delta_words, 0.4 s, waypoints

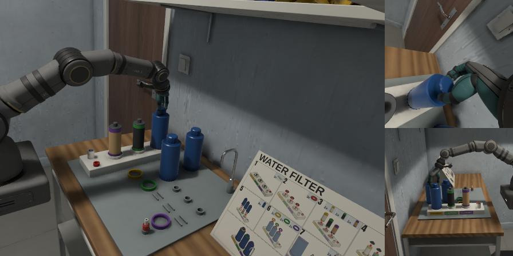R -87 387 1074, 0 100 -1, 26 0 97, 34, tips 11 16 104, 20 63 105, 5 62 105. Base. Camera 608, 5 39 92, 99 -12 0

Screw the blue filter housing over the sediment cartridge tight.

R right 0 cw 41 close 15t506534488i498482495m499484494 B500500500
